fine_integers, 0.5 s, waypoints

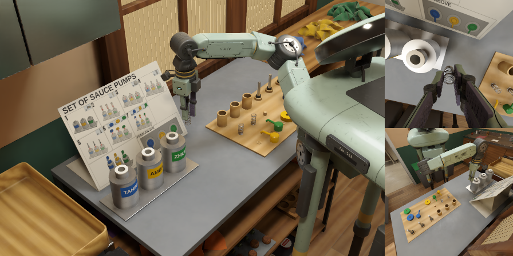R 591 247 190, 0 -1 -100, 55 -84 1, 18. Base. Camera -486 831 1042, 70 -39 -60, -50 -86 -3
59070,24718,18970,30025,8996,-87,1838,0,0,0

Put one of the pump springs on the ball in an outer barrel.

56760,31969,19032,30071,9030,-19,1490,-22,-16,1
